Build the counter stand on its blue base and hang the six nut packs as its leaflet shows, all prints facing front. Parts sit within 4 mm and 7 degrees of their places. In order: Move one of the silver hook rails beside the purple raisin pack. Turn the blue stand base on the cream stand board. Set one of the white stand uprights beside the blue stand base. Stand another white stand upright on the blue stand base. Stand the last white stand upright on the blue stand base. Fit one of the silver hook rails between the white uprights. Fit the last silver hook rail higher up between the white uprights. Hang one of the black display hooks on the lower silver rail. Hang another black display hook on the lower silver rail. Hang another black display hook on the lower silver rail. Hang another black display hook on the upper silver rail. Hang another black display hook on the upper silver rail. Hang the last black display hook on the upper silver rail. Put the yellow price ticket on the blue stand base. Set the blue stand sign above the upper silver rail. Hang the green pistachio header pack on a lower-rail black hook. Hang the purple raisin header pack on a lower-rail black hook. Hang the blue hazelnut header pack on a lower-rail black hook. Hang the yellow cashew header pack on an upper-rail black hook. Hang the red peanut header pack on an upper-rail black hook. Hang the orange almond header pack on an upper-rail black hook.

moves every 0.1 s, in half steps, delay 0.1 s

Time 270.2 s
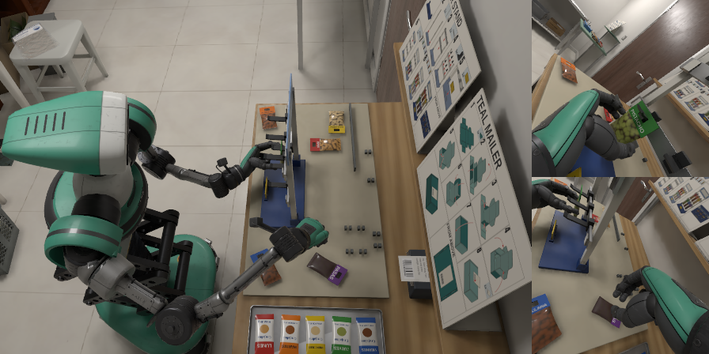C555 R510778386501600501557499582013t515533624i523561625m506561625r490541566l479539559e431770334 L493791473600498496496500400052t514492624i524426625m506426625r490458556l478458551e381824495

hold
hold
hold
Lt500493500i500503500m500503500
Lt499500500i500501500m500501500
Lt500501500i500499500m500499500
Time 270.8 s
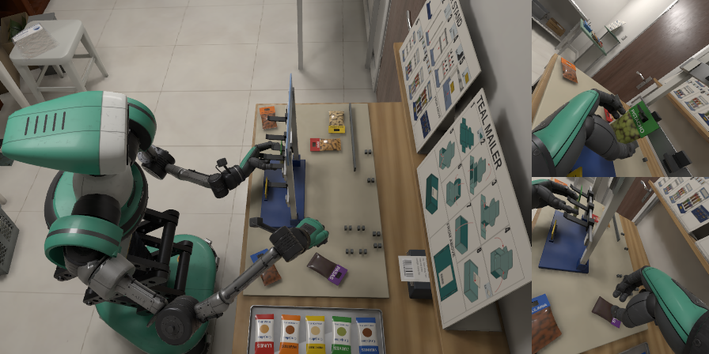C555 R510778386501600501557499582013t515533624i523561625m506561625r490541566l479539559e431770334 L493792473600498496496500400053t514493624i524425625m506425626r490458556l478458551e381824495

Lt500502500i500498500m500498500
Lt500502500i500497500m500497500
Lt500502500i500497500m500497500
Lt500504500i500490500m500490500r500500503l500501502
Lt501501500r500501504l501503503
Lt501499500m500493499r501503504l501502505
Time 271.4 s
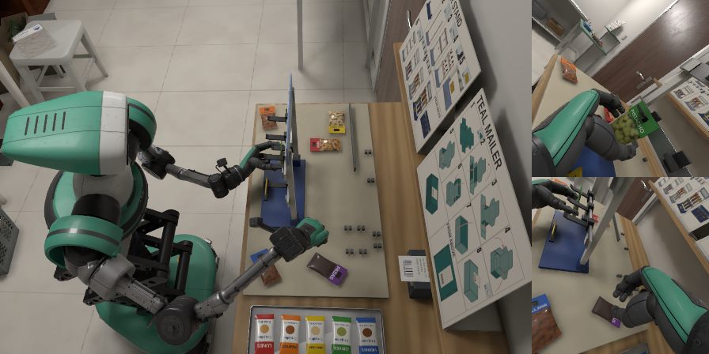C555 R510778386501600501557499582013t515533624i523561625m506561625r490541566l479539559e431770334 L493792473600498496496500400067t514497624i524415625m506416626r490458559l478460553e381824495

Lt501496500r500501505l500501503
Ll500500502
L499500498t500498500r500500504l500500502
L500500496r500500502
L499500494r500500502l501500502
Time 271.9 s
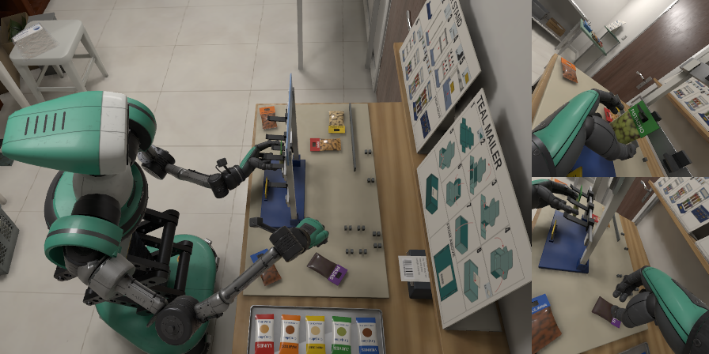C555 R510778386501600501557499582013t515533624i523561625m506561625r490541566l479539559e431770334 L493792473600498496496500400066t515494624i524414625m506413625r490460565l478461558e381824495

L498498494l501500502
L496498495r500500501
L484498498
L466500502
L453500503
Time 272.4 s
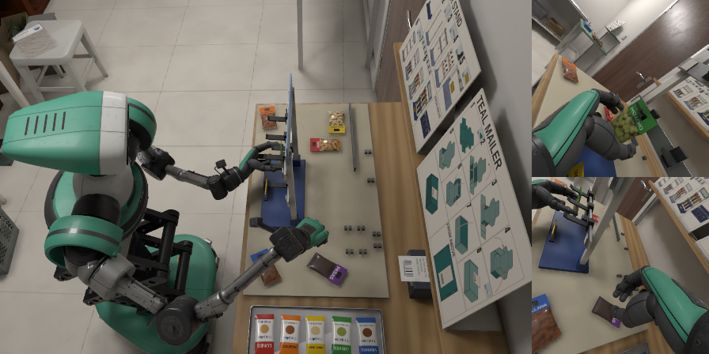C555 R510778386501600501557499582013t515533624i523561625m506561625r490541566l479539559e431770334 L491792472600499496496500400066t515494624i524414625m506413625r490459566l479461559e378824495

L449498503
L460498502
hold
L496500502
hold
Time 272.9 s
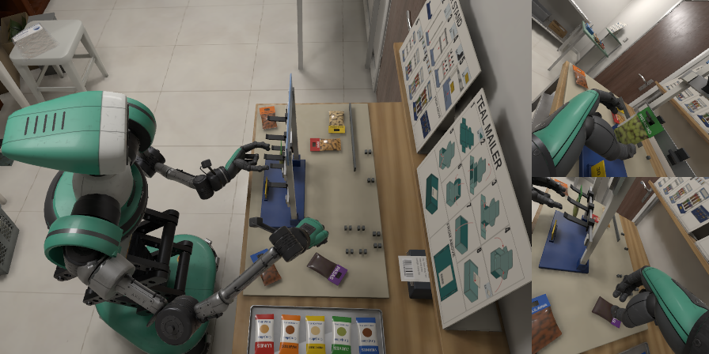C555 R510778386501600501557499582013t515533624i523561625m506561625r490541566l479539559e431770334 L481791472600499496496500400066t515494624i524414625m506413625r490459566l479461559e371824498

hold
R512522497502498499500t500494500i500506500m500506500 L497492528502506506500e491490534
R528546494503496501500t500488500i500512500m500512500 L497486554506514508500
R540558498498496505500t500484500i500516500m500516500 L512486569508518508500
R549560503495498509500t500482500i500517500m500518500 L534488573507516506500
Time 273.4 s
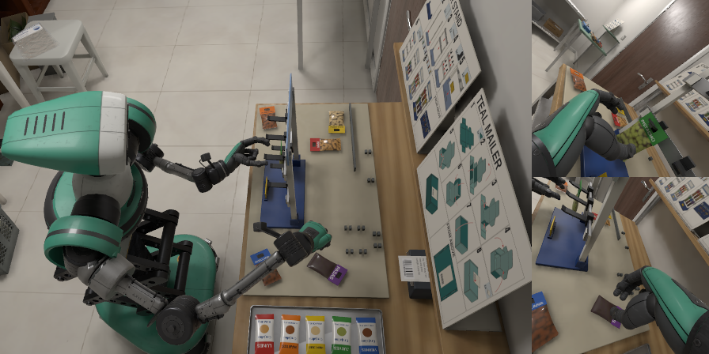C555 R515786385499600501555499583034t515522624i523572625m506572625r490541566l479539559e433771338 L482790482599503487487504401066t515494624i524414625m506413625r490459566l479461559e368820509

R548564501498502501500t500483500i500516500m500516500 L563492564504510500500
R539568498501504493500 L584498557502502495500
R522562495501504493500 L591500554501496493500
R510548498 L586496557499492494500
R504526498501502497500 L575492561496488495500
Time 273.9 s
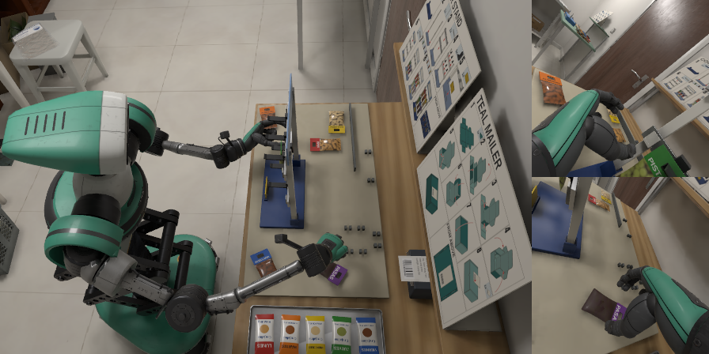C555 R524802385500600501557499582067t515506624i524587625m506587625r490541566l479539559e434775343 L501789496599501485485507401066t515494624i524414625m506413625r490459566l479461559e380817515

L564488562492486497500
L550488555491486500500
R498498501 L534488544494488501500e539494498
L517492525496492502500
hold
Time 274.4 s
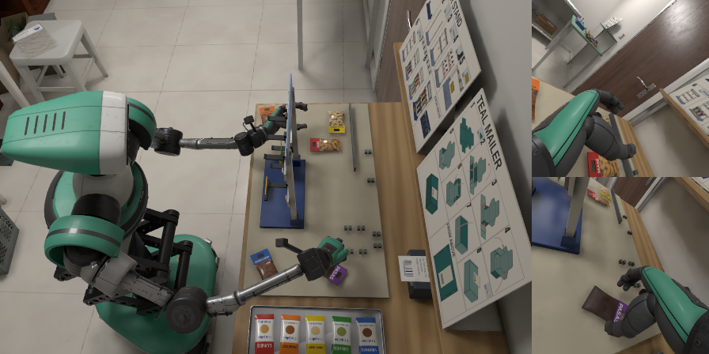C555 R524804385501600501558498582067t515505624i524588625m506588625r490541566l479539559e434776343 L515785511600498496496501400066t515494624i524414625m506413625r490459566l479461559e391816514

L500500500
hold
R500502500
R501524497
R500546496502500499500
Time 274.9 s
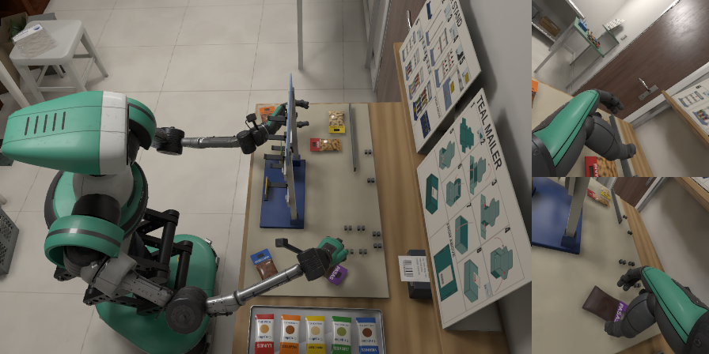C555 R524808385501600501558498582067t515505624i524588625m506588625r490541566l479539559e434777343 L515786512600499496496500400066t515494624i524414625m506413625r490459566l479461559e392816514

R499550498
R499540498
R500522500
R500506500
hold
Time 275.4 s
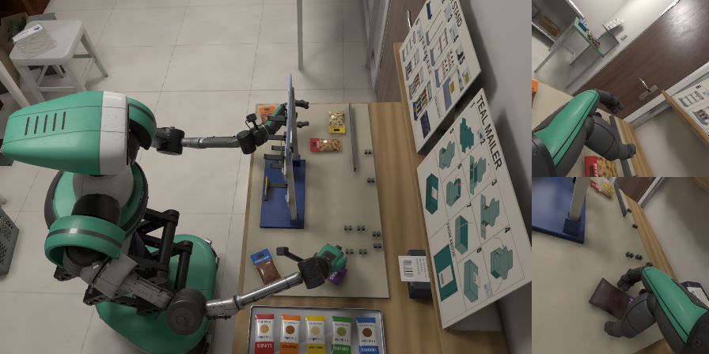C555 R524815384501600502558498582067t515505624i524588625m506588625r490541566l479539559e432780343 L515786512600498496496500400066t515494624i524414625m506413625r490459566l479461559e392816514

Rt500501500
Rt500504500i500497500m500497500
Rt500506500i500495500m500495500
Ri500495500m500495500
Rt500506500i500495500m500495500
Rt500505500i500495500m500495500
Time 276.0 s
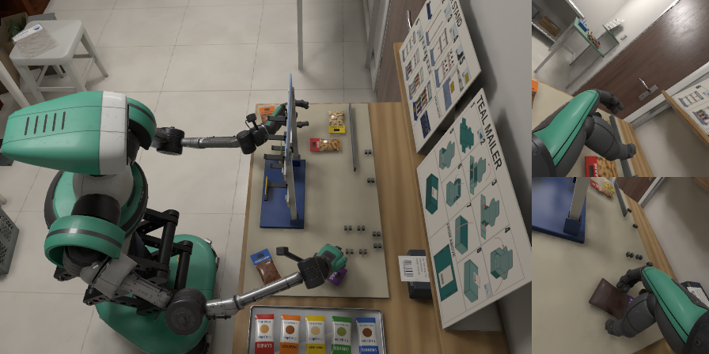C555 R524815384501600502558498582057t515509624i523581625m506581625r490541566l479539559e432780343 L515786511600499496496500400066t515494624i524414625m506413625r490459566l479461559e392816514

Rt500505500i500495500m500495500
Rt500505500i500495500m500495500
Rt500501500i501500500m500498500
Rt500505500i500499500r500500499
Rt500510500i500497500m500497499r500500497l500500498
R498496501t501514499i499495499m500495498
R500472500r500500497l501500497
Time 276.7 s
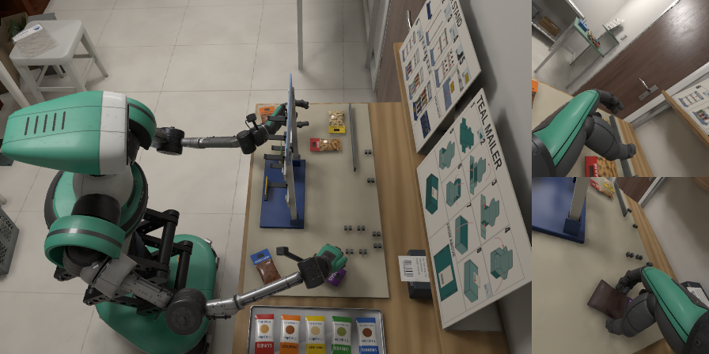C555 R524814385501600502558498582052t515511624i524578625m506578625r490541564l479539558e432780343 L515786511600499496496500400066t515494624i524414625m506413625r490459566l479461559e392816514

R500446500499502498500t501513499i499494499m500493499r500500497
R491444504498500496500l501501498
R478460510497498493500i500493500r500500497l500500498
R458472518493498483500l500500498e470512456
R436476528487496475500
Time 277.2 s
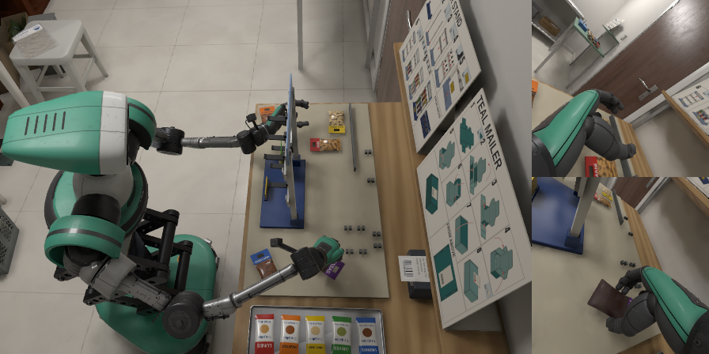C555 R520803387509600499557496582051t515511624i524578626m506578626r490541560l479540554e429779337 L515786512600499496496500400066t515494624i524414625m506413625r490459566l479461559e392816514

R417478536485494470500r500501497l500501498
R411480541486494467500
R412480543486494467500
R416480543485494465500r500501498l500501499
R422482542485494465500
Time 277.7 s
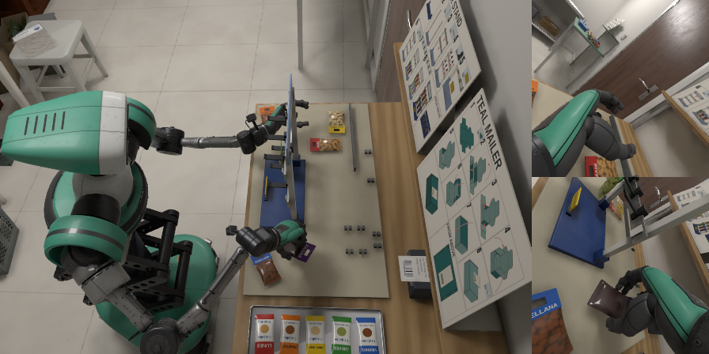C555 R498797397540591485551492586051t515511624i524578626m506578626r490542557l478541552e416785324 L515786512600498496496500400066t515494624i524414625m506413625r490459566l479461559e392816514

R430484544484496468500
R439486544486496467500
R446490547485496465500
R455492548485498465500
R465492550487498464500
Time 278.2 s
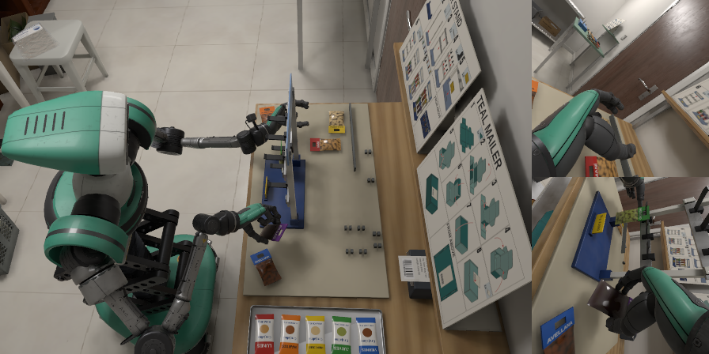C555 R483794409567570475545489589051t515511624i524578626m506578626r490542556l478541551e413789325 L515786512600499496496500400066t515494624i524414625m506413625r490459566l479461559e392816514

R474492551487496464500
R478494549487496464500
R480496548485492465500
R482498545486488467500
R485500541486486467500
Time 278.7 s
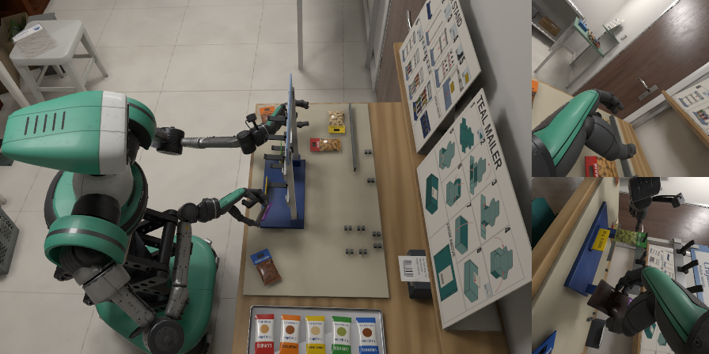C555 R477791423589538474533487594051t515511624i524578626m506578626r490542556l478541551e415796333 L515786512600499496496500400066t515494624i524414625m506413625r490459566l479461559e392816514

R484502539485484470500
R487502536485480471500
R491502534484478472500e501492493
R496502532484478472500e506490493
R506500530484480474500e507490495
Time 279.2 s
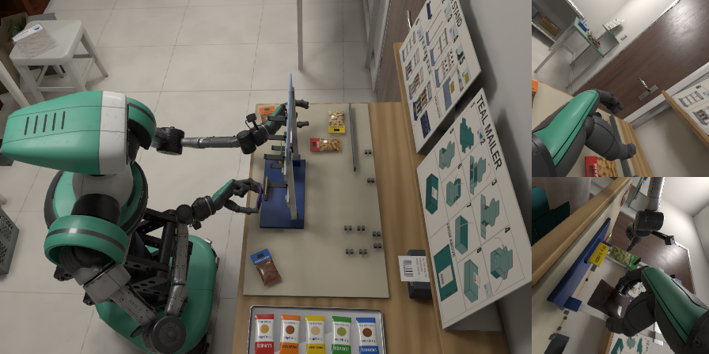C555 R475791433598512486514495599051t515511624i524578626m506578626r490542556l478541551e415796333 L515786511600499496496500400066t515494624i524414625m506413625r490459566l479461559e392816514

R523500523487484480500e507488497
R532496514492488486500e510486498
R522498506497494493500e507490497
Re504496498
hold
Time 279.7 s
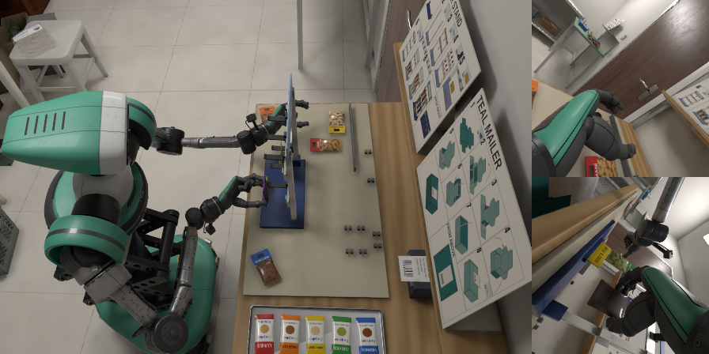C555 R480790437600500495505500600051t515511624i524578626m506578626r490542556l478541551e417794332 L515786511600499496496500400066t515494624i524414625m506413625r490459566l479461559e392816514

R500498500
hold
R509500505499498503500
R517502508497498503500
R524504505
R527504501498498501500
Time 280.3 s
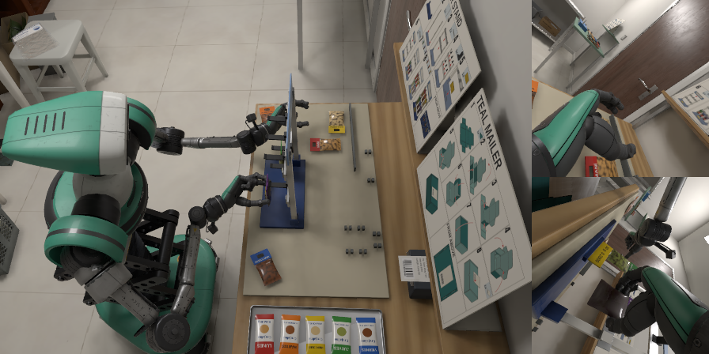C555 R483791438600501495505502600051t515511624i524578626m506578626r490542556l478541551e418793334 L515786512600499496496500400066t515494624i524414625m506413625r490459566l479461559e392816514

R530504498
R529504496
R525506498
R517508499
R508504499
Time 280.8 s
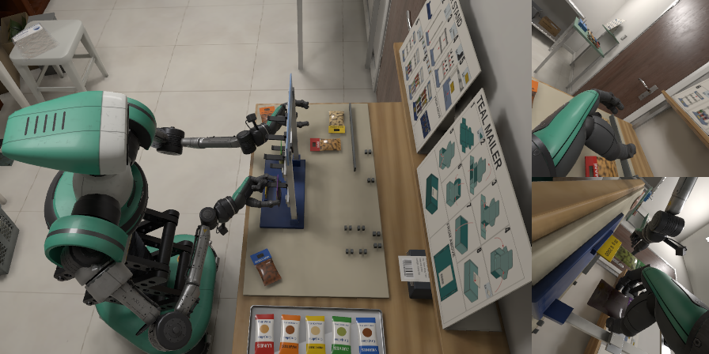C555 R491793437600501496504502600051t515511624i524578626m506578626r490542556l478541551e419792334 L515786512600499496496500400066t515494624i524414625m506413625r490459566l479461559e392816514

hold
R500500500
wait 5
R499500503
hold
R500500500
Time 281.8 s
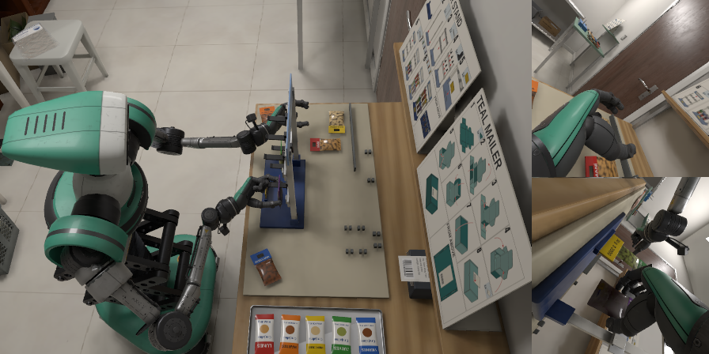C555 R491793437600501496504502600051t515511624i524578626m506578626r490542556l478541551e420792334 L515786511600499496496500400066t515494624i524414625m506413625r490459566l479461559e392816514

hold
Rt501506500i499497500m500497500
R499498503t501500500i500499500m500499500
Rt500499500i500501500m500501500
Rt500499500i500502500m500502500
Rt500499500i500503500m500503500
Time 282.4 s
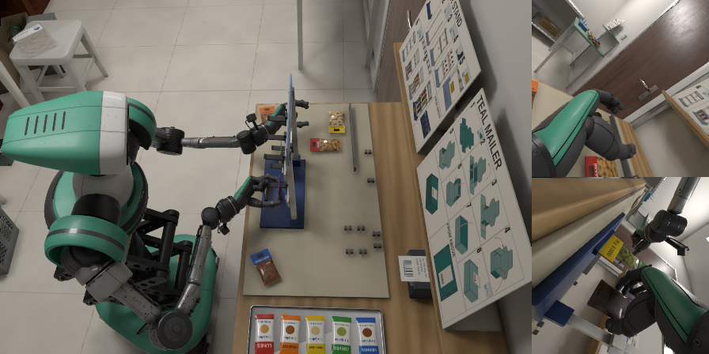C555 R491793438600501496504502600056t516509625i524580626m506580626r490542556l478541551e420792335 L515786512600499496496500400066t515494624i524414625m506413625r490459566l479461559e392816514

R499498498t500498500i500503500m500503500
R497498497t500495500i500507500m500507500r500500503l500499502
Rr500499504l501497503
R487500499t500499500r500497505l501498505
R466500502r500499505
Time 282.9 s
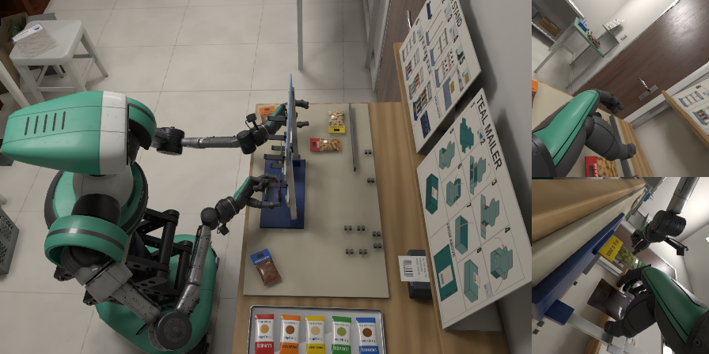C555 R488793437600501496504502600067t516505625i524587626m506587626r490540561l479539555e419792334 L515786512600499496496500400066t515494624i524414625m506413625r490459566l479461559e392816514

R451500502r500500504l500500503
R449498503r500501503
R460500502r500500502l500500502
Rr500500502
Rl500500502
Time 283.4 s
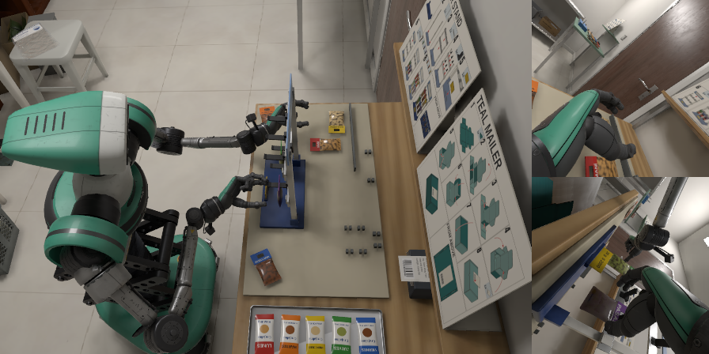C555 R479793438600501496504502600066t516506625i524587626m506587626r490540565l478539559e416795333 L515786512600498496496500400066t515494624i524414625m506413625r490459566l479461559e392816514

hold
R500498500
R498500494496496502500i500501500m500501500
R495504485487490506500
R493508475479484507500e504446455
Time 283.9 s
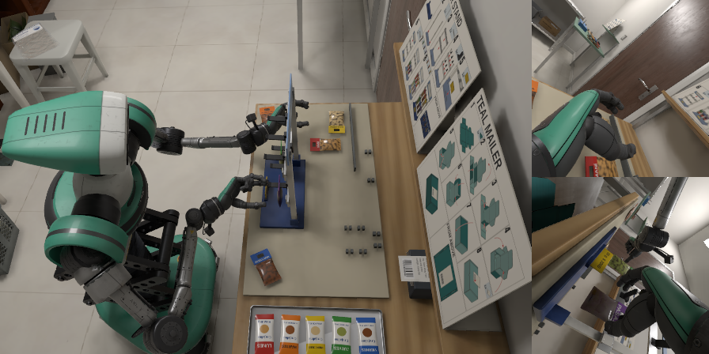C555 R478793436600504501499509600066t516506625i524588626m506587626r490541566l478539560e416792330 L515786512600498496496500400066t515494624i524414625m506413625r490459566l479461559e392816514

R493510468474482509500
R492512466472480512500
R494512466472480512500
R495510467471480513500
R496510467471480513500
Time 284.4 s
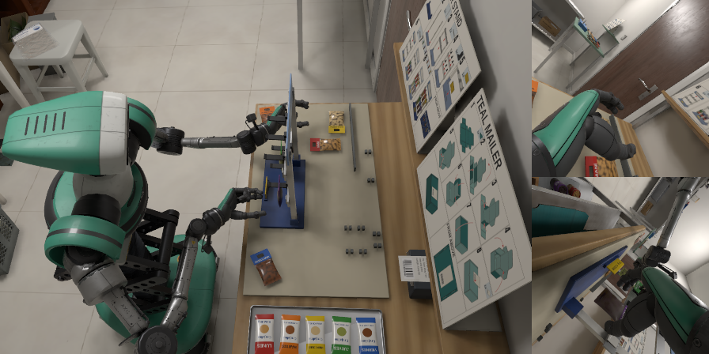C555 R476797428598515516481531593067t516506625i524588626m506588626r490541566l478539560e416773318 L515786511600498496496500400066t515494624i524414625m506413625r490459566l479461559e392816514

R496510467471480515500
R497510469471480515500
R500508470471480515500
R504508468470482515500
R506506469470482517500
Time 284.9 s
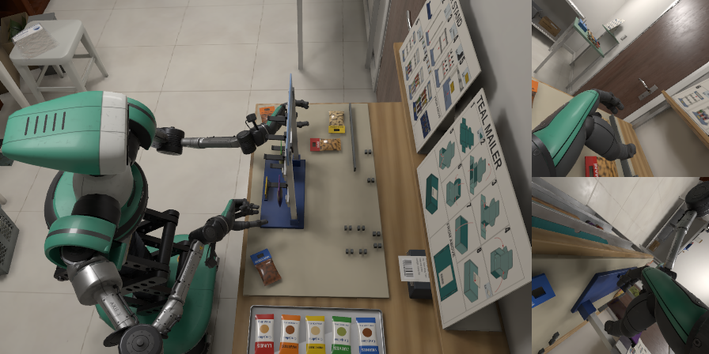C555 R476800419590534527458552574067t516506625i524588626m506588626r490541566l478539560e415753313 L515786512600498496496500400066t515494624i524414625m506413625r490459566l479461559e392816514

R505504472470482517500
R508504473470482517500
R512502473471482519500
R516500476471484519500
R516500478471484519500
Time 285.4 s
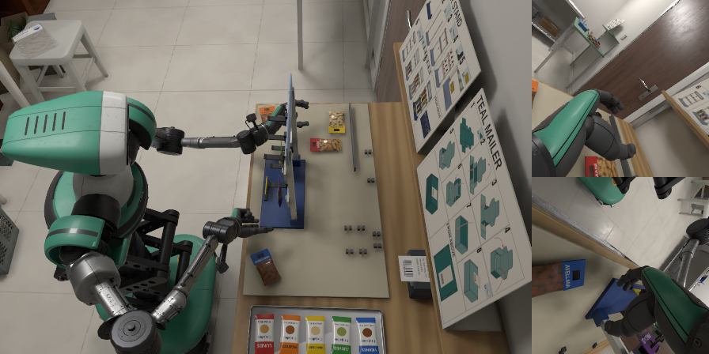C555 R479801412580553529440560553067t516506625i524588626m506588626r490541566l478539560e418741317 L515786511600499496496500400066t515494624i524414625m506413625r490459566l479461559e392816514

R516498478474484520500e525482528
R516496476474484520500e526482530
R514496477476482521500e526488530
R509496476477480523500e527492532
R509492476476480521500e524490531
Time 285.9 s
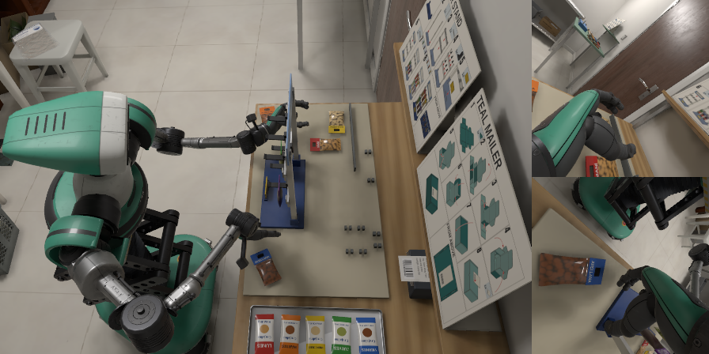C555 R482801405560576527420555524067t516506625i524588626m506588626r490541566l478539560e424737324 L515785512600498496496500400066t515494624i524414625m506413625r490459566l479461559e392816514

R507494475478480520500e525492533
R505494476479480522500
R505492476480480524500
R503492477482480523500
R500492476482480523500
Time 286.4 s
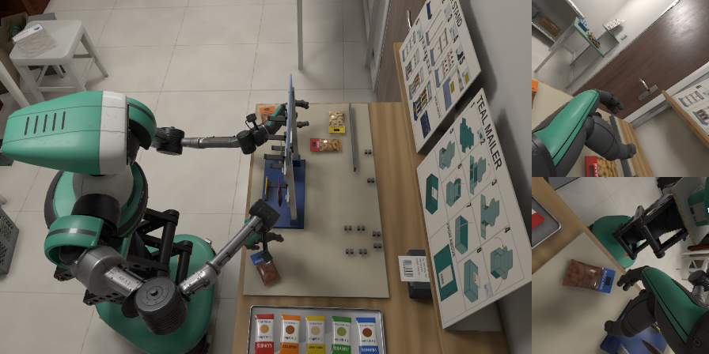C555 R483800399540589522409540500067t516506625i524588626m506588626r490541566l478539560e431735333 L515786512600499496496500400066t515494624i524414625m506413625r490459566l479461559e392816514

R500492476482478523500
R500492476482478523500
R499494477482478523500
R499496477482478523500
R497502477481478521500e518500540
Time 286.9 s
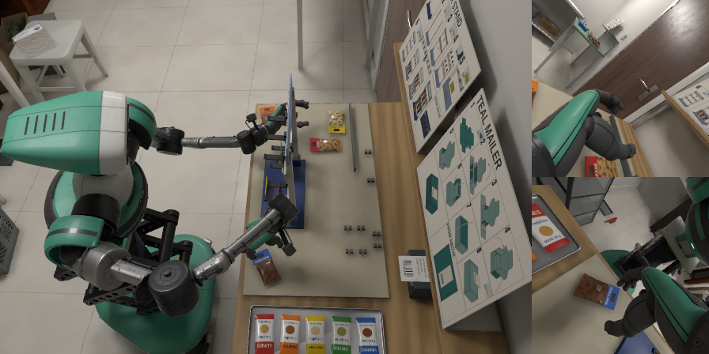C555 R481799391512599511405515473067t516506625i524588626m506588626r490541566l478539560e436736343 L515786512600499496496500400066t515494624i524414625m506413625r490459566l479461559e392816514

R497508477481478521500e516500541
R498516481485482520500
R498528486487486515500
R498526490491492508500
R498514496
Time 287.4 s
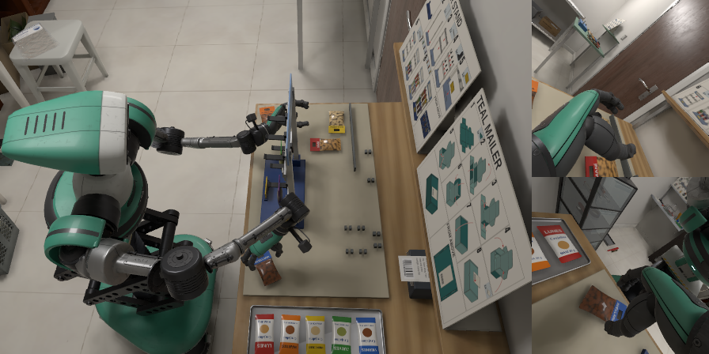C555 R480804386498600500408498460067t516506625i524588626m506588626r490541566l478539560e440739351 L515786512600499496496500400066t515494624i524414625m506413625r490459566l479461559e392816514

hold
hold
hold
R502524499501500497500
R504546498503500497500
R502550499
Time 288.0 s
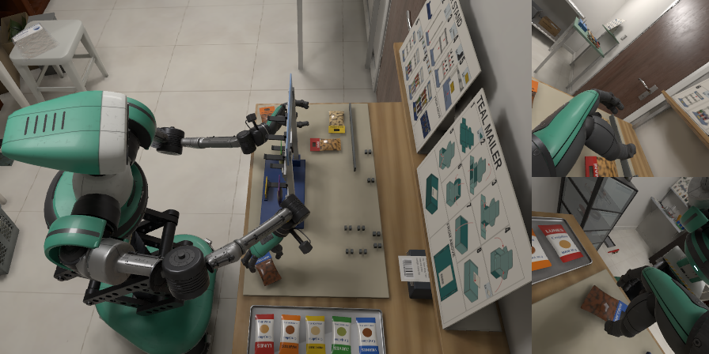C555 R480808386499600500408499460067t516506625i524588626m506588626r490541566l478539560e440742351 L515786512600498496496500400066t515494624i524414625m506413625r490459566l479461559e392816514

R500540500
R500524500
Re499494503
Rt499499500
hold
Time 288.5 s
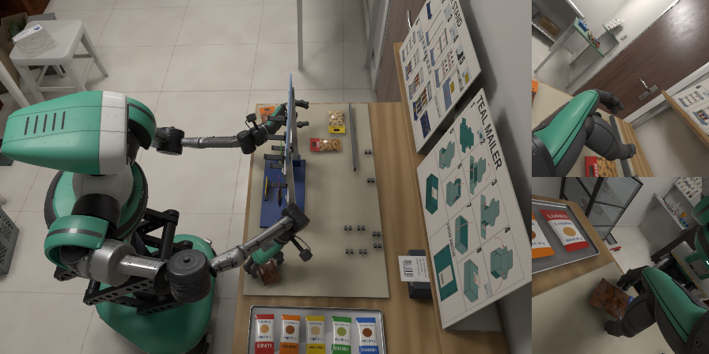C555 R481815386499600501408500460067t515506625i524588626m506588626r490541566l478539560e441744352 L515786512600498496496500400066t515494624i524414625m506413625r490459566l479461559e392816514

Rt500502500i500499500m500497500
Rt500505500i500497500m500495500
hold
Ri500497500m500495500
Rt500504500i500496500m500495500
Rt500505500i500496500m500495500
Ri500496500m500495500
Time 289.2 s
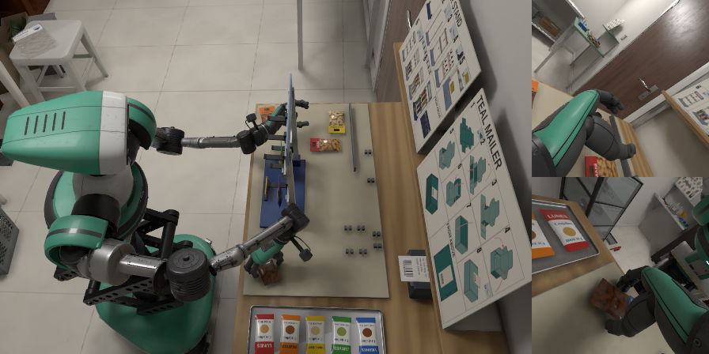C555 R481815386499600501408500460057t515510624i524582626m506582626r490541566l478539560e441744352 L515786512600498496496500400066t515494624i524414625m506413625r490459566l479461559e392816514

Rt500505500i500496500m500494500
Ri500495500
Rt500505500i500494500m500494500
Rt499500500i500500499
Rm500494500
Rt500504500i499497500m500497499
